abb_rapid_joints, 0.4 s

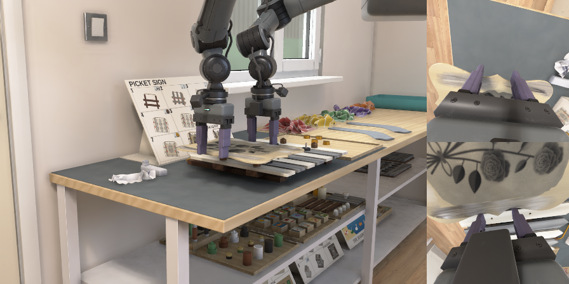R joints 71 17 -106 101 -74 -21 108, 346 -58 104, -2 -3 -100, 91 -40 0, 61. L joints 81 27 -116 94 -62 -11 42, 445 155 107, 2 4 -100, 91 -42 0, 60. Torso joints 594. Base. Camera 165 1299 354, 23 -95 -19, -97 -24 0
T_ROB_R: MoveAbsJ [71.0,17.3,-106.3,101.5,-74.0,-21.4,107.8], vmax, fine, tool0;
T_ROB_R: g_MoveTo 60.6;
T_ROB_L: MoveAbsJ [81.4,26.7,-115.9,94.1,-62.5,-11.4,41.9], vmax, fine, tool0;
T_ROB_L: g_MoveTo 60.0;
Set_torso [594.4];
Set_base [0.0,0.0,0.0];

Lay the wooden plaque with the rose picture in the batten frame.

T_ROB_R: MoveAbsJ [71.9,28.2,-107.8,111.0,-70.5,-24.0,106.1], vmax, fine, tool0;
T_ROB_R: g_MoveTo 60.4;
T_ROB_L: MoveAbsJ [80.1,18.6,-113.9,93.9,-63.5,-11.2,49.4], vmax, fine, tool0;
Set_torso [595.7];
